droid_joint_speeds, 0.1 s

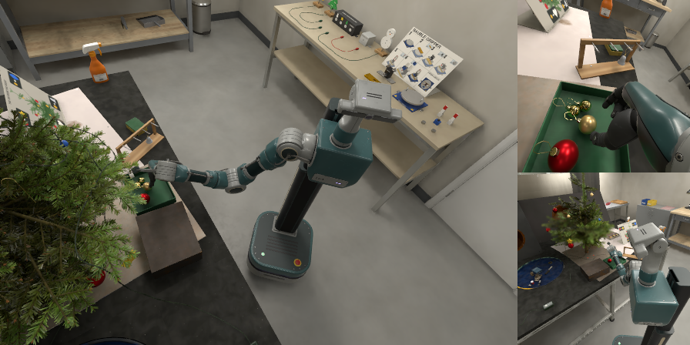R joints 4 31 62 95 -27 -104 84, 172 -713 71, 14 -28 -95, -89 -46 0, 32, tips 15 14 125, 15 79 125, 6 44 74, -10 41 65, -22 40 58. Torso joints 678. Base. Camera 806 -261 1137, -61 0 -80, -19 97 15

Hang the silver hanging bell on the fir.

[-0.19, -0.16, 0.27, 0.45, -0.20, 0.11, 0.13, 0.75, 0.000, 0.000, 0.000, 0.000, 0.000, 0.000, 0.000, 0.000, 0.000, 0.000, 0.000, 0.000, 0.000, 0.000, 0.000, 0.000, 0.000, 0.000, 0.00]
